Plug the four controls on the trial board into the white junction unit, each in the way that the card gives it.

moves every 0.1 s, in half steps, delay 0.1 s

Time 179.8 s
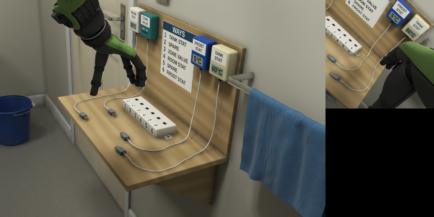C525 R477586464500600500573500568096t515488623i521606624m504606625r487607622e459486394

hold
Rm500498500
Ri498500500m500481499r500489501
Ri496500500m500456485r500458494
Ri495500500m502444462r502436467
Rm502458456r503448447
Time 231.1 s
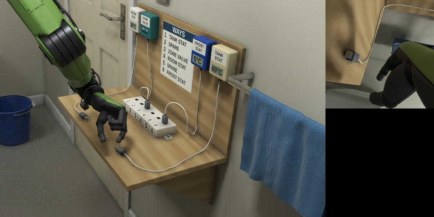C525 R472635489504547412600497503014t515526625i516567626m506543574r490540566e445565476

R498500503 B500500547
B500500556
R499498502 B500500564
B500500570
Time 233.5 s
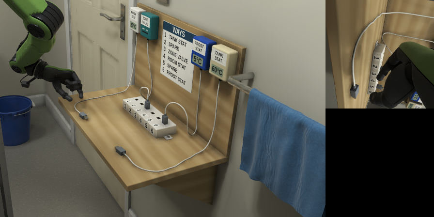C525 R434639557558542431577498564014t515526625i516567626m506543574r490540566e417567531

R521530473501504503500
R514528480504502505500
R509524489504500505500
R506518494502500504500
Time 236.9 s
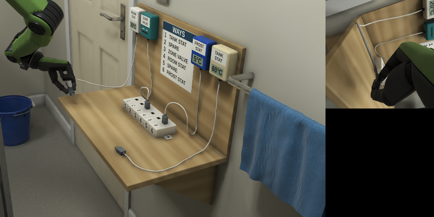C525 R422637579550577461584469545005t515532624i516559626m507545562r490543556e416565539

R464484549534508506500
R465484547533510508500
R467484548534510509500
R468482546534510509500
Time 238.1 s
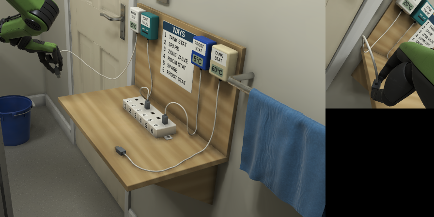C525 R406630603534594504593465510005t515532624i516559626m507545562r490543556e411565548

hold
hold
B500500497
B500500489
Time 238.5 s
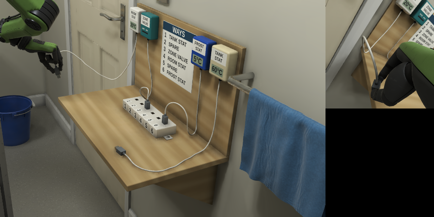C525 R406630603534594504593465510005t515532624i516559626m507545562r490543556e411565548

B500500478
B500500466
R501500498 B500500455
B500500446
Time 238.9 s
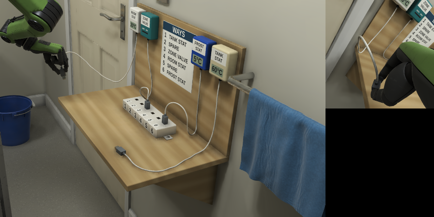C525 R416630599535594502594465503005t515532624i516559626m507545562r490543556e418565542

R501500498 B500500439
B500500433
B500500427
B500500423
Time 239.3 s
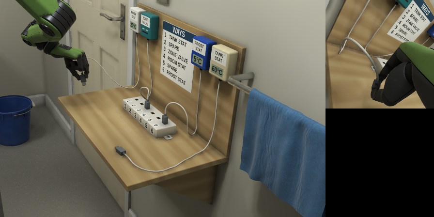C525 R440630584534594495593465485005t515532624i516559626m507545562r490543556e432565527

R501500498 B500500421
B500500421
B500500423
B500500426
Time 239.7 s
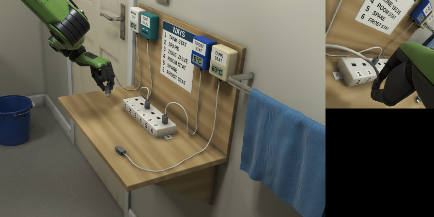C525 R465630560532594487586465464005t515532624i516559626m507545562r490543556e443565507

B500500431
B500500437
B500500445
R499498502 B500500454
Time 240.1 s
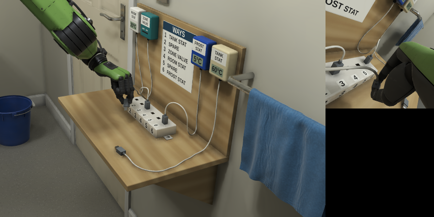C525 R481630535529594481577465447005t515532624i516559626m507545562r490543556e449565488

B500500463
B500500474
R499498502 B500500485
hold
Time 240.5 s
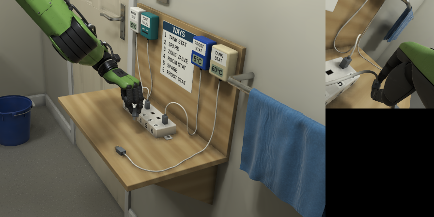C525 R487630522527594478572465439005t515532624i516559626m507545562r490543556e451565480

hold
hold
hold
hold
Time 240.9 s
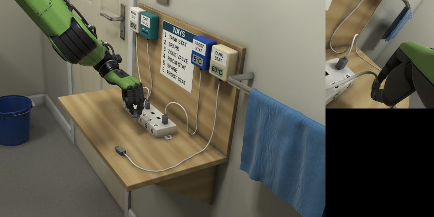C525 R487630522527594478571465439005t515532624i516559626m507545562r490543556e451565480

R501496510508504495500
R505494519518508490500
R508492526524510486500
R509490528527510486500
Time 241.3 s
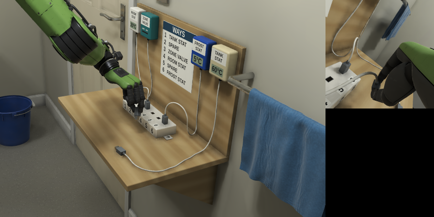C525 R488628526532594487566468432005t515532624i516559626m507545562r490543556e451565481

R508488530530512485500
R510486529531514483500
R514486531531514483500
R518488536531512486500
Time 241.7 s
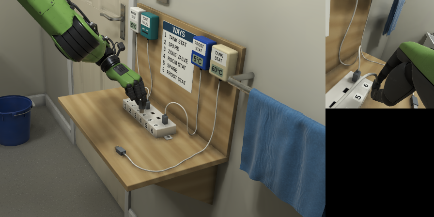C525 R491626533542590504556478420005t515532624i516559626m507545562r490543556e452564483

R523494544527512490500t503514496r500501500
R528498551525510494500
R525506548520508498500
R520512537516504500500
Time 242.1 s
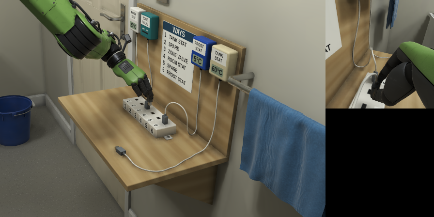C525 R497625544548586517548490413005t516532624i516559626m507545562r490543556e452564489

R510522518510502503500
R503528502504500505500
R501526498
R501520498501500503500
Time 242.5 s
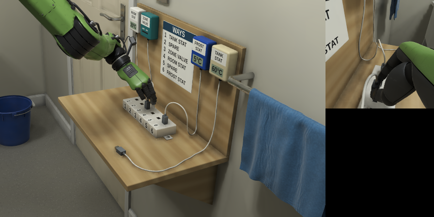C525 R499630546546586521548496412005t516532624i516559626m507545562r490544556e450566492

R500512500
hold
hold
hold
R498506499499496502500
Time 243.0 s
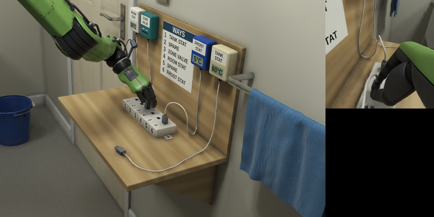C525 R499632546545587521547496412005t516532624i516559626m507545562r490544556e449566492

R498512499498494503500
R500510500
R500506500500498500500
R500506500502498501500
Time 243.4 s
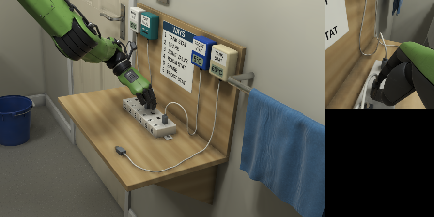C525 R499634546543588521550497414005t516532624i516559626m507545562r490544556e449567492

R500508500
R500508500
R500508500499500502500
hold
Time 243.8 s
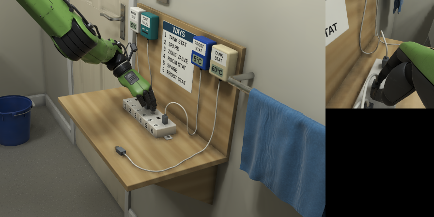C525 R499635546542588522551497414005t516532624i516559626m507545562r490544556e449567492

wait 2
Rt502524491i505477490m500500501r500499501
Rt503535483i507466481
R502508501502500501500t504537482i508464480
R502512501r500500499
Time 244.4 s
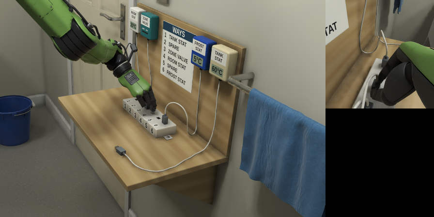C525 R499636546542588522551497414004t516533624i516559625m507545563r490543557e449567492

R500514500501500503500i508464479
R500516500
R501516503501500503500m500500499
R501520503
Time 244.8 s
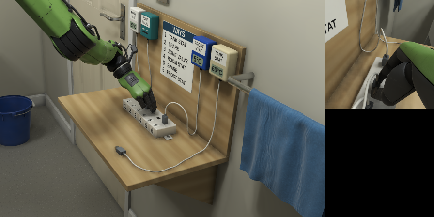C525 R499637546542588523551498414004t516533624i516559625m507545563r490543556e448567493

R502522501501500503500
R502524501500500504500
R502526501
R502520504501500503500
